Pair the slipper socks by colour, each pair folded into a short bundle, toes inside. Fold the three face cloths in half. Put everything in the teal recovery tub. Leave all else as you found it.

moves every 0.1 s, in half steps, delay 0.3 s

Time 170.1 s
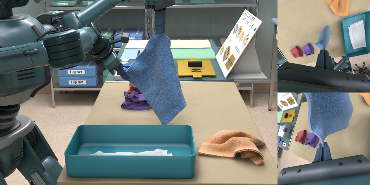C517 R488593597546576545532532411003e457544498 L518556592499600503445502416004e490524656

R480474475489504517500 L504502482503522503500e500486477
R480472475490504518500 L504502482503524503500
R484472473490504518500 L506504483503524503500
R487472473489504517500 L504504482503522503500
R489470475489504517500 L504504482503522506500e504490473
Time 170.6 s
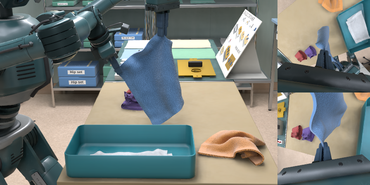C517 R484587591536586536525528407003e455538497 L519557587496600505431501428004e491522650

R489470475489504517500 L504504482503524506500e498482473
R489470475489506517500 L504502482503524503500
R489470475487506518500 L504502482503522503500
R491470475489504520500 L504504482503522503500
R494470475490504518500 L504504482503524503500e503492475
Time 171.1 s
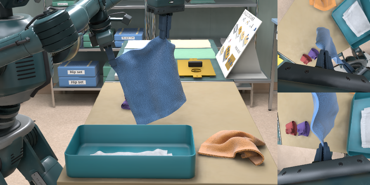C517 R480578583520595526517522404003e453534496 L521558582493599510416500446004e492520643

R494470475489504517500 L504504482503524503500e496484473
R494472475489504517500 L504504482503522506500e498488473
R496472476489504517500 L506502483503522506500
R498474476489504517500 L506504483503522503500
R500474477489504517500 L504504482503524503500
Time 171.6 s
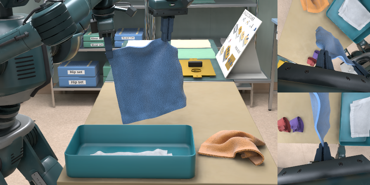C517 R478570576505599515510515402003e452530498 L522559577493599514406498465004e493518636

R501476476489506517500e493478516 L504504482503524503500e498496473
R503476477489504517500e487468516 L504502482503522503500e493488473
R501480482492504514500e487472516 L503502486503518503500e494490477
R501484484493504510500e492480514 L503502489500514503500
R503488489494502509500e493486510 L503502491500512503500
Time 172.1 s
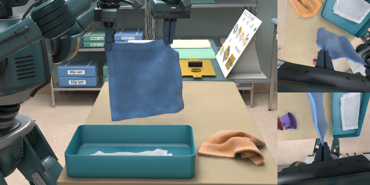C517 R477563570489599506504506400003e451526501 L523560572492598518401495484004e494517629

R503492491496502507500e496486510 L501502493501508501500
R501496496
L500500500500502500500
hold
hold
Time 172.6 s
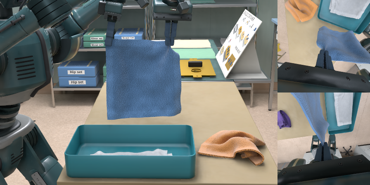C517 R478559566480598501502501400003e449521505 L524560569493598520400493496004e494516625

hold
hold
hold
hold
hold
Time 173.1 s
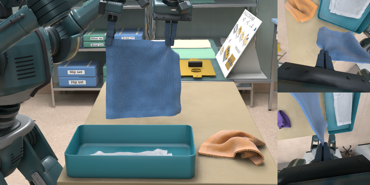C517 R478559566479598500501501400003e449521505 L524560569493598520400493497004e494516625

hold
hold
hold
hold
hold
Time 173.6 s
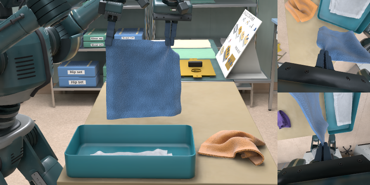C517 R478559566479598500501501400003e449521505 L524560569493598520400493497004e494516625

R497500497 L499500496
R496500493e490488496 L496500490
R493500487e484482490 L496500484500502500500
R491498483e486484486 L493500482
R491500480e490490482 L491500477500502500500
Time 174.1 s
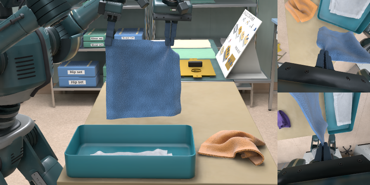C517 R478559566479598500501501400003e449521504 L524560569493598520400493497004e494516624

R490500479497502500500 L491500475
R489500475 L491500472500504500500
R487500473500504500500 L488502469
R486500472 L490502468500504500500
R486500472 L490502468
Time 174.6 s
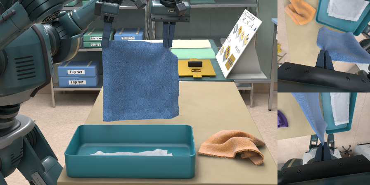C517 R475559561479598499501500400003e445517500 L522560563493598520400493498004e493516620

R489502475499502501500 L490500470500504500500
R489502477 L490500473
R489502477497504500500 L491502475500504500500
R490500479 L491502477e494498477
R493502482500502500500 L491502480e494496480
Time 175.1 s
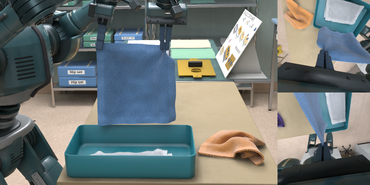C517 R472559554479598500499500400003e443518492 L519560555494598521400493500004e493517613

R493504484 L494504483500504500500e496498484
R494510486503502500500 L496510484
R494518489506502500500 L496518487
R496526490506502500500 L494526489
R496532493506502500500 L496532490500502500500
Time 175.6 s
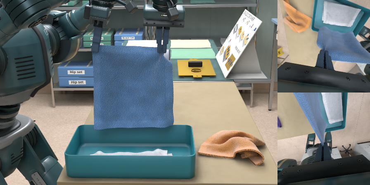C517 R469560549479598501497500400003e440518487 L517561549494598521400493503004e492517607

R497534494506502500500e494514477 L497536492
R497536492506502500500 L497538492
R499534490506502500500 L497534489500502500500
R499532490507502499500 L499532487
R499530487507502499500 L497530486
